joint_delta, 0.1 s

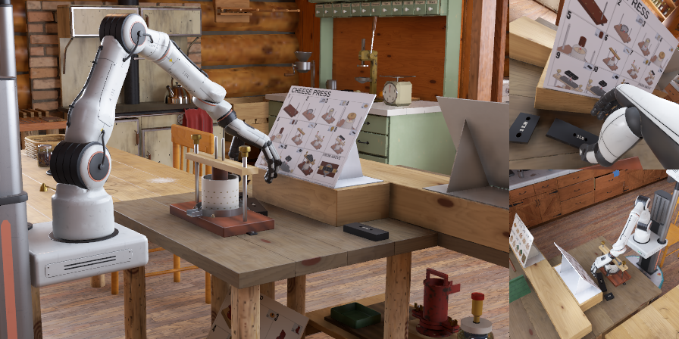R joints -20 22 101 -57 46 73, 696 149 111, 4 5 -100, 85 -53 0, 72, tips 21 20 177, 30 113 178, 6 114 178, -18 114 173, -39 117 155. Torso joints 453. Base. Camera -691 -1715 567, 59 79 -18, 80 -60 0

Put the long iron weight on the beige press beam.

R513507522507429488501t500500500i500500500m500500500r500500500l500500500 B500500500
